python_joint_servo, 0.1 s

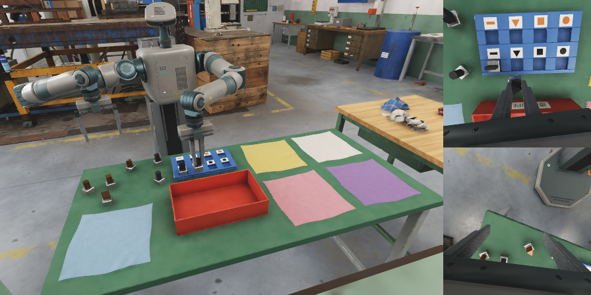R joints 28 84 -11 139 -80 105 -128, 350 -433 158, 0 0 -100, 0 100 0, 128. L joints 90 -5 -90 59 89 -90 57, 676 -125 92, 1 0 -100, 13 99 0, 21. Torso joints 638. Base. Camera 1463 -444 653, -76 41 -51, 49 87 -3
right.servo_j([0.491, 1.471, -0.190, 2.420, -1.400, 1.835, -2.237])
right.gripper.move(0.128)
left.servo_j([1.568, -0.091, -1.565, 1.032, 1.553, -1.564, 0.997])
left.gripper.move(0.021)
torso.move(0.638)
base.move(0.000, 0.000, 0.000)

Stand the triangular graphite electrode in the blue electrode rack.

right.servo_j([0.489, 1.473, -0.190, 2.418, -1.401, 1.833, -2.239])
left.servo_j([1.555, -0.017, -1.560, 1.221, 1.553, -1.569, 1.013])
left.gripper.move(0.000)
